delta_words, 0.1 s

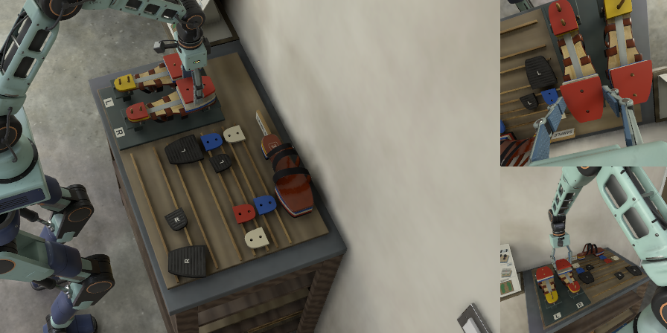R -94 1472 1199, 0 100 0, -37 0 93, 84. Base. Camera 1612, 4 84 54, 100 -5 0

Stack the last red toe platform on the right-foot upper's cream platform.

R down 5 close 4
